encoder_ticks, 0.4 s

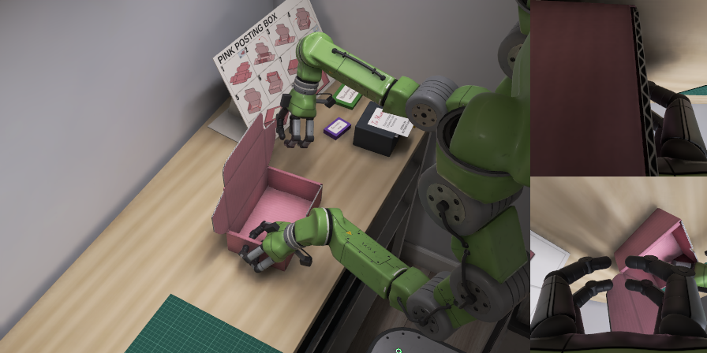R joints 6 0 60 39 63 -121 -99, 556 -156 125, 4 36 -93, -75 63 21, 16, tips 18 -16 130, 18 16 130, -18 16 130, -18 -16 130. L joints -21 -32 41 74 -15 -54 -35, 513 123 27, 71 10 -70, -12 99 2, 5, tips 18 11 128, 18 -10 127, -18 -9 127, -18 12 128. Torso joints 787. Base. Camera 24 890 1287, 34 -58 -74, -87 -50 0
2114,2045,2725,2493,2762,675,917,16,18,-16,130,18,16,130,-18,16,130,-18,-16,130,1809,1689,2516,2895,1883,1435,1649,5,18,11,128,18,-10,127,-18,-9,127,-18,12,128,787,0,0,2048

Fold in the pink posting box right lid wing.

2181,2246,2572,2412,2879,668,626,16,18,-16,131,18,16,130,-18,16,130,-18,-16,131,1815,1695,2495,2884,1855,1470,1653,0,18,-3,119,18,11,114,-18,11,113,-18,-11,113,786,0,0,2048
